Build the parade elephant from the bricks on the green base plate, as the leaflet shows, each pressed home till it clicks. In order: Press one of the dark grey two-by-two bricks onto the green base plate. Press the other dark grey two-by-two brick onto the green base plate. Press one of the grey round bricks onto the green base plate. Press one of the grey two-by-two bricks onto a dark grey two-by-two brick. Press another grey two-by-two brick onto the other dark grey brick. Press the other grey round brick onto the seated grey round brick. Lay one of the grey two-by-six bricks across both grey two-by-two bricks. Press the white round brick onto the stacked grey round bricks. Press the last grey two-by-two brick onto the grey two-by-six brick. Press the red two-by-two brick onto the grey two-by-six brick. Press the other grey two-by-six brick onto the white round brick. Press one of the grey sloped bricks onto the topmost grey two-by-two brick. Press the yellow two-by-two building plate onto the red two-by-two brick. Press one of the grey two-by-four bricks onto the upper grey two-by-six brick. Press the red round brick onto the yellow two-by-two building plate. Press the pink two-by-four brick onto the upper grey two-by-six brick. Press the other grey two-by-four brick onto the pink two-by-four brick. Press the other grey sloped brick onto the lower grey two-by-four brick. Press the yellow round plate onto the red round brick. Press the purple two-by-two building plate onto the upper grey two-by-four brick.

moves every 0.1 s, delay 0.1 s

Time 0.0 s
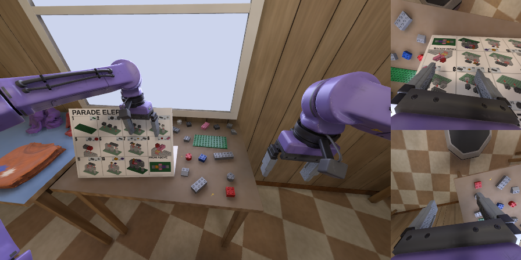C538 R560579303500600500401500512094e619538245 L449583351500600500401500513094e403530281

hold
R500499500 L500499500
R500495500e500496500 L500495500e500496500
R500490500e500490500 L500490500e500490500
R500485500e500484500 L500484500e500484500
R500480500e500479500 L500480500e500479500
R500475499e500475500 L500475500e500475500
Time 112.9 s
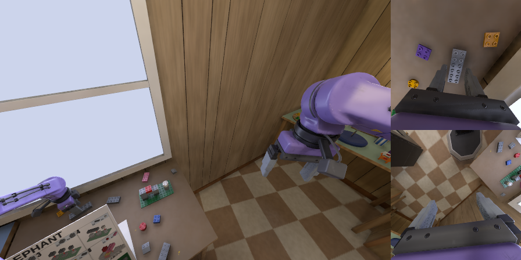C538 R560580303500600500401500512094e619538244 L344690322500600500430500571043e371581264

L500505500
L499509500
L499513500
L499515500
L500516500
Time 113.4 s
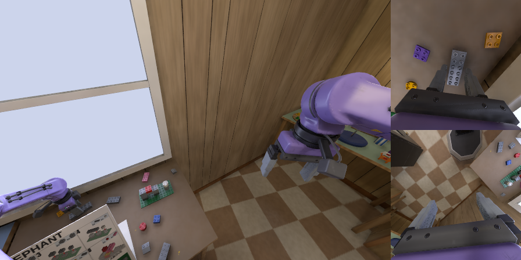C538 R560580303500600500401500512094e619538244 L344694322500600500430500571043e372581268

L500515500
L500510500
L500505500500500500477
hold
hold
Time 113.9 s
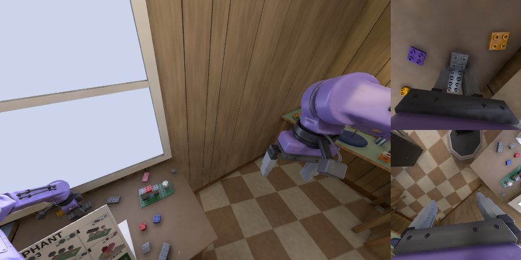C538 R560580303500600500401500512094e619538244 L344698322500600500430500571030e374583272

hold
L500497500
L503483501
L509468502
L529462507e484500453
L551465512e487512454
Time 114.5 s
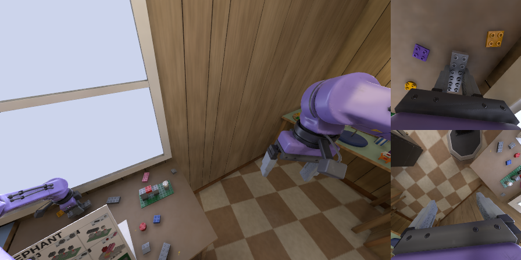C538 R560580303500600500401500512094e619538244 L347690323500600500430500571030e370580263

L566472518
L573477522
L576481523
L578483523e509477530
L578485521500501500500e513470539
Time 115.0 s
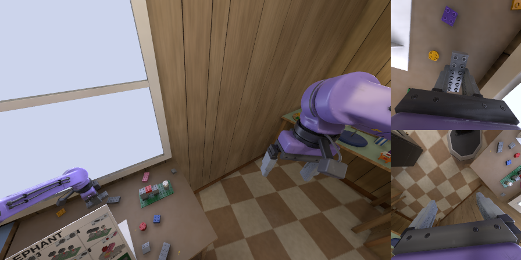C538 R560580303500600500401500512094e619538244 L376680331499600500430500571030e370580261

L577485520500502500500e518469544
L577486519500505499500e523470546
L578485520500508499500e528473547
L578485521500512499500e533477548
L579485521500514499500e536479545
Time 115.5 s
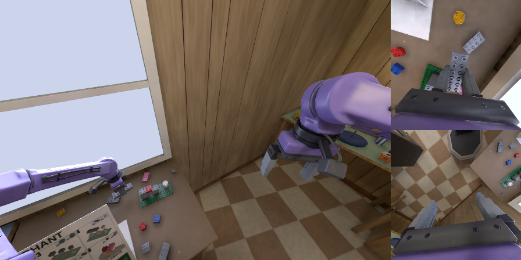C538 R560580303500600500401500512094e619538244 L408674340499600500436499577030e379567281

L578486520500514499500e540484544
L578487520500514499500e543488542
L576491520500512499500e545494540
L570498518500511499500e545499536
L553510514e538506529
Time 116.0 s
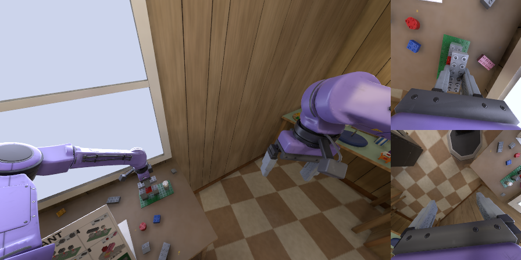C538 R560580303500600500401500512094e619538244 L439670349499600500451500587030e397563298

L534519509501504499500e527510520
L516517504e514510511
L506510502
hold
L499501500500500500500
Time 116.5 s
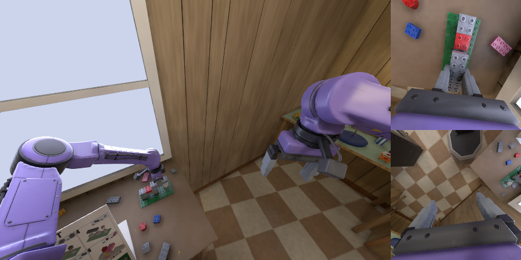C538 R560580303500600500401500512094e619538244 L448675351500600500454500589030e404566304

L500500500
hold
hold
L499503501
L499506501
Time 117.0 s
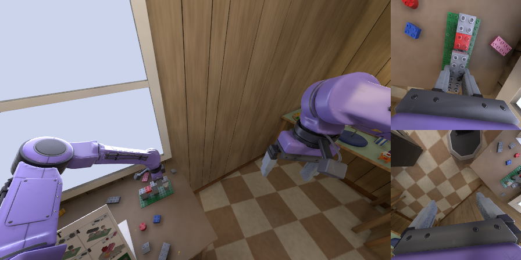C538 R560580303500600500401500512094e619538244 L448675351500600500454500589030e404566304

L500508501
L500508500
L499510500
L498512499
L498511499
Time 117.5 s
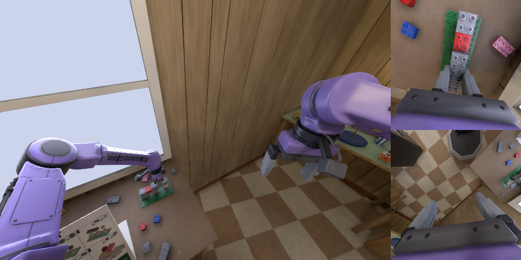C538 R560580303500600500401500512094e619538244 L447679351500600500454500589030e406568305

L499509499
L500506500
L500506500
L500507500
L500509500499500500500
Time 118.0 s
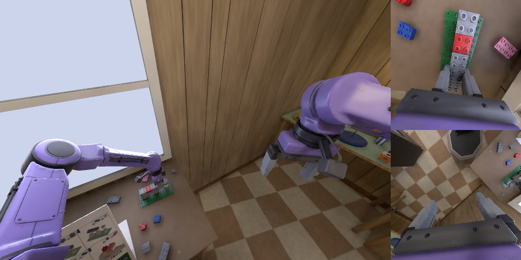C538 R560580303500600500401500512094e619538245 L447681352500600501455499589030e406569306

L500511500
L500513500
L500515500
L500514500
L500514500
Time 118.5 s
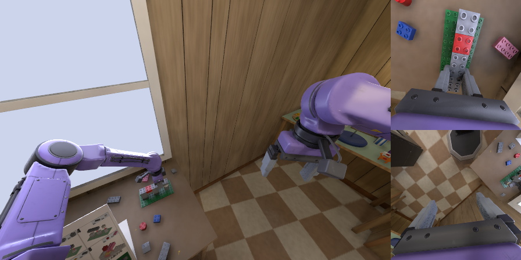C537 R560580303500600500401500512094e619538246 L447682353500600500455500589030e407570307

hold
hold
L500508500500500500500
L500502500
L500501500
L500501500500500500517
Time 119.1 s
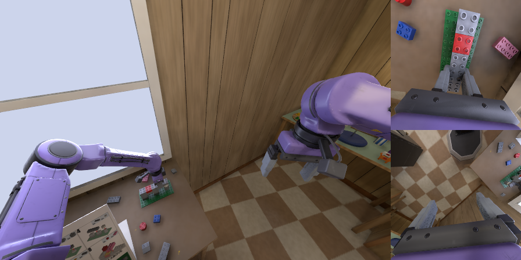C538 R560580303500600500401500512094e619538244 L447682351500600500455500589030e407569306

hold
hold
hold
L500497500e496501498
L500483499
L498468497500499500500
